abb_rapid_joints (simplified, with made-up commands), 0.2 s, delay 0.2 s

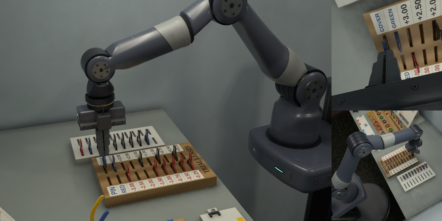R joints 4 52 54 0 73 -88, 644 -35 89, 0 1 -100, -100 10 0, 2. Torso joints 456. Camera 872 857 609, -37 -83 -41, -91 41 0
MoveAbsJ [3.6,52.3,54.2,0.4,73.3,-88.2], v10, fine, tool0;
g_MoveTo 1.9;
Set_torso [456.0];

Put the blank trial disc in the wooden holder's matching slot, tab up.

MoveAbsJ [3.6,52.8,54.9,0.4,72.0,-88.3], v20, fine, tool0;
g_MoveTo 0.0;
